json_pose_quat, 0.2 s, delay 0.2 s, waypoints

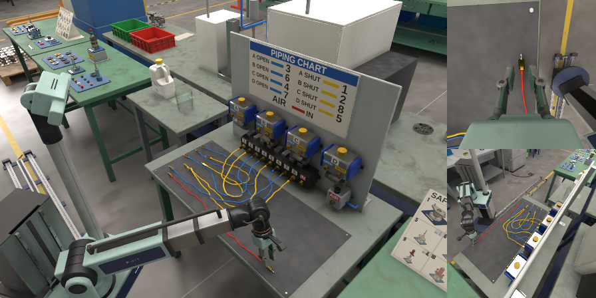R 648 264 59, 22 -14 -97, -53 -85 0, 28. Base. Camera 750 -449 1125, -27 75 -61, 95 31 -4
{"arm": {"position": [0.648, 0.264, 0.059], "rotation": [0.035, 0.953, -0.274, 0.127], "gripper": 0.028}, "base": [0.000, 0.000, 0.000]}

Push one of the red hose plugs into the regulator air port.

{"arm": {"position": [0.649, 0.263, 0.020]}}
